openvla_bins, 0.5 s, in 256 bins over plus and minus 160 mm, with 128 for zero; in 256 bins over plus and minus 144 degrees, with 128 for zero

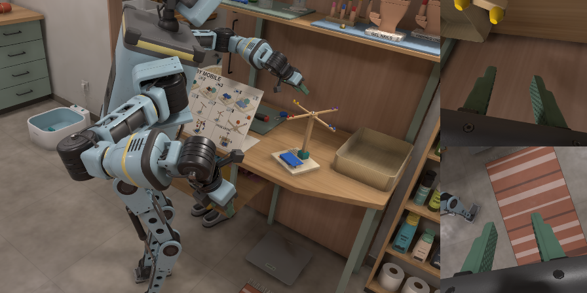R 5 147 929, 25 59 77, 73 41 -55, 42. L 360 -246 1668, 64 46 61, -49 -37 79, 42. Base. Camera 900, 8 -85 -53

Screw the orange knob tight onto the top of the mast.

128 128 128 128 128 128 98 69 123 208 131 132 137 97 128 128 128
